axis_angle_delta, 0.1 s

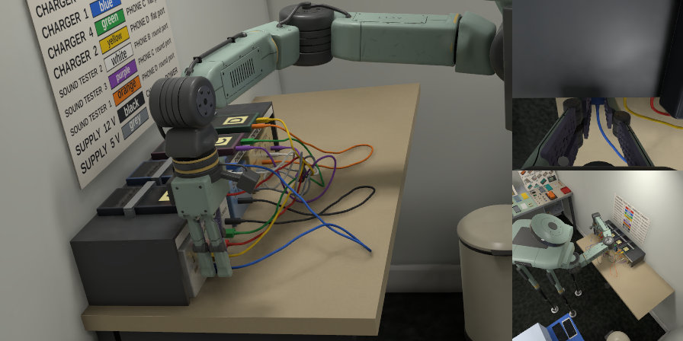R 313 556 850, 0 0 -100, 70 -71 0, 16. Base. Camera -564 892 1360, 83 -40 -38, -49 -86 -17

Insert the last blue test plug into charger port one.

position: 0.0 0.2 0.1; rotation: 0.00 0.00 1.00 1.0; gripper: 0.0
base: 0.0 0.0 0.0
